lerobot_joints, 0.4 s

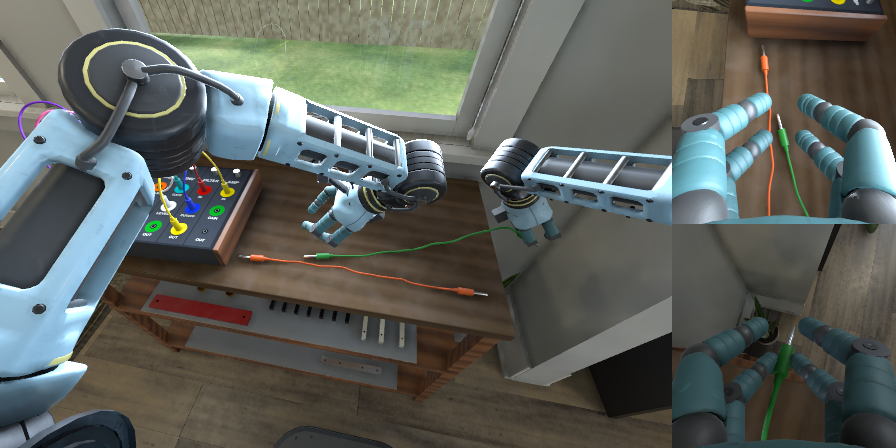R joints 106 33 -125 82 -105 86 34, 577 -332 92, 15 -59 -79, -97 -25 0, 23, tips 19 -20 131, 19 19 131, -19 12 133, -19 -13 134. L joints 114 1 -121 86 -82 104 74, 473 108 150, 14 69 -71, 99 -5 14, 20, tips 18 18 131, 19 -18 131, -19 -18 131, -19 18 131. Torso joints 600. Base. Camera 132 12 538, 66 12 -75, 18 -98 0
{"right_j1.pos": 106.2, "right_j2.pos": 32.7, "right_j3.pos": -125.4, "right_j4.pos": 81.7, "right_j5.pos": -104.9, "right_j6.pos": 86.3, "right_j7.pos": 34.5, "right_grip.pos": 21, "right_thumb_x.pos": 18.6, "right_thumb_y.pos": -20.2, "right_thumb_z.pos": 130.9, "right_index_x.pos": 18.6, "right_index_y.pos": 19.4, "right_index_z.pos": 130.7, "right_middle_x.pos": -18.6, "right_middle_y.pos": 12.1, "right_middle_z.pos": 132.7, "right_ring_x.pos": -18.6, "right_ring_y.pos": -12.9, "right_ring_z.pos": 133.9, "left_j1.pos": 113.7, "left_j2.pos": 0.8, "left_j3.pos": -120.5, "left_j4.pos": 85.5, "left_j5.pos": -82.3, "left_j6.pos": 104.3, "left_j7.pos": 74.3, "left_grip.pos": 18, "left_thumb_x.pos": 18.2, "left_thumb_y.pos": 18.4, "left_thumb_z.pos": 130.7, "left_index_x.pos": 18.6, "left_index_y.pos": -18.0, "left_index_z.pos": 131.0, "left_middle_x.pos": -18.6, "left_middle_y.pos": -18.2, "left_middle_z.pos": 131.1, "left_ring_x.pos": -18.6, "left_ring_y.pos": 18.2, "left_ring_z.pos": 131.3, "t1.pos": 600.0, "forward.pos": 0.0, "left.pos": 0.0, "turn_left.pos": 0.0}

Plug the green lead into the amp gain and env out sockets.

{"right_j1.pos": 106.2, "right_j2.pos": 32.6, "right_j3.pos": -125.4, "right_j4.pos": 81.6, "right_j5.pos": -104.8, "right_j6.pos": 86.4, "right_j7.pos": 34.5, "right_grip.pos": 21, "right_thumb_x.pos": 18.6, "right_thumb_y.pos": -20.2, "right_thumb_z.pos": 130.9, "right_index_x.pos": 18.6, "right_index_y.pos": 19.3, "right_index_z.pos": 130.6, "right_middle_x.pos": -18.6, "right_middle_y.pos": -8.1, "right_middle_z.pos": 122.8, "right_ring_x.pos": -18.6, "right_ring_y.pos": 5.3, "right_ring_z.pos": 126.4, "left_j1.pos": 99.9, "left_j2.pos": -18.1, "left_j3.pos": -129.5, "left_j4.pos": 63.4, "left_j5.pos": -88.4, "left_j6.pos": 107.4, "left_j7.pos": 59.9, "left_grip.pos": 18, "left_thumb_x.pos": 18.2, "left_thumb_y.pos": 18.3, "left_thumb_z.pos": 130.7, "left_index_x.pos": 18.6, "left_index_y.pos": -17.9, "left_index_z.pos": 130.6, "left_middle_x.pos": -18.6, "left_middle_y.pos": -18.3, "left_middle_z.pos": 131.0, "left_ring_x.pos": -18.6, "left_ring_y.pos": 17.6, "left_ring_z.pos": 131.2, "t1.pos": 600.1, "forward.pos": 0.0, "left.pos": 0.1, "turn_left.pos": 0.0}
